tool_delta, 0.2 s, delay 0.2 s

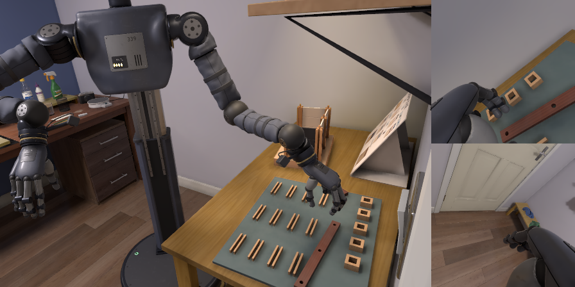R -467 412 640, 0 100 0, 12 0 -99, 96, tips 15 -12 123, 21 106 124, 4 106 125, -13 107 122, -28 104 102. L 261 553 710, 0 100 0, -81 0 58, 43, tips 15 -17 124, 24 -76 125, 6 -76 125, -10 -41 65, -22 -39 59. Base. Camera 664, -4 42 91, 100 9 0

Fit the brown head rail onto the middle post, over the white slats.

R500500500500500500500 L573475539500501504501t500500500m500500500r500500499l500500500
